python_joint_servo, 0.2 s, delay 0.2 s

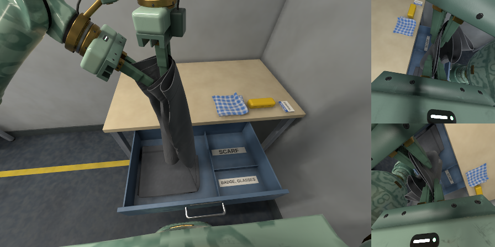R joints 132 7 -105 83 160 -105 29, 437 9 1209, 0 0 -100, 96 -29 0, 7. L joints 79 37 -49 110 132 -96 8, 439 55 1187, 1 -71 -70, -100 0 -2, 7. Torso joints 359. Base. Head -6 52. Camera 134 -7 1389, 62 -6 -79, -10 -100 0
right.servo_j([2.307, 0.129, -1.831, 1.448, 2.789, -1.827, 0.511])
right.gripper.move(0.007)
left.servo_j([1.378, 0.654, -0.860, 1.919, 2.296, -1.676, 0.147])
left.gripper.move(0.007)
torso.move(0.359)
base.move(0.000, 0.000, 0.000)
head.move(-0.100, 0.902)

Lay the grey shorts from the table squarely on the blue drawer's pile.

right.servo_j([2.267, 0.212, -1.764, 1.533, 2.686, -1.713, 0.453])
left.servo_j([1.495, 0.642, -0.940, 1.885, 2.360, -1.780, 0.223])
left.gripper.move(0.005)
